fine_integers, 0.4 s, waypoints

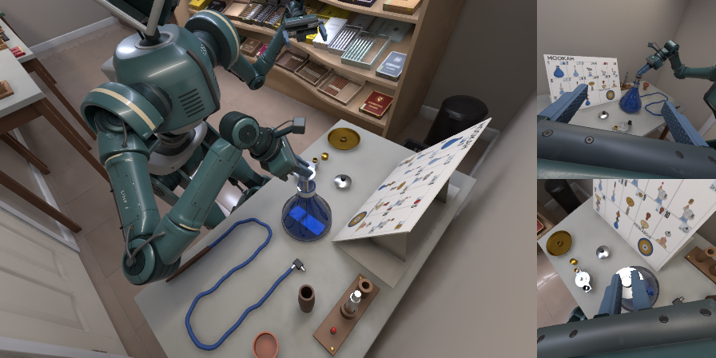R 462 -131 257, 50 36 -78, 58 -81 0, 15. L 335 324 354, 45 -89 -7, -89 -45 -1, 110. Base. Camera 575 -519 722, -31 55 -77, 93 36 -11
46232,-13120,25667,-26532,-8539,-9264,1461,33460,32383,35415,16079,-9980,15110,11000,0,0,0

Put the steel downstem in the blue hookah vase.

46179,-13152,21276,-26533,-8531,-9271,0,33457,32377,35416,16079,-9979,15111,11000,11,-5,2
